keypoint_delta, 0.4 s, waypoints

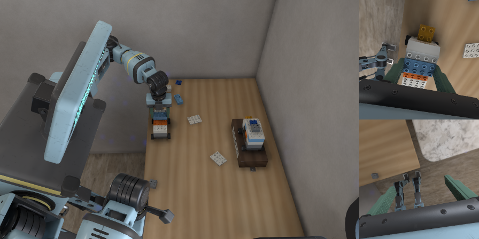R -108 770 294, 0 100 0, -6 0 -100, 110. L -91 969 906, 0 100 0, 100 0 3, 62. Base. Camera 1066, 0 74 67, 100 0 0

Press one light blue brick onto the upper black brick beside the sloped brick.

R501501500 L500518500487501499507499499 B500500500
